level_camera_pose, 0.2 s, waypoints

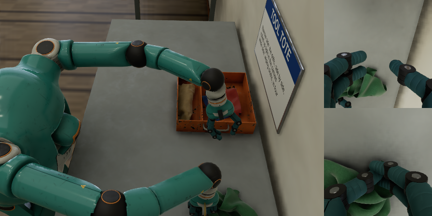R 128 1004 492, -1 100 0, -100 -1 4, 0, tips 0 -2 143, 12 -3 144, -12 4 145. L 222 855 720, 29 95 -10, 96 -29 1, 30, tips 0 24 145, 12 -23 147, -12 -23 147. Base. Camera 1022, 0 71 70, 100 0 0
R532751373499600500400499504000t500500500i500500500m500500500 L555714430529595490596471501030t500500500i500500500m500500500 B500500500

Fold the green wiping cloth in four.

R531746372499600500400499504001t500525483i500483489m500478487 L555714430530595490595470501030
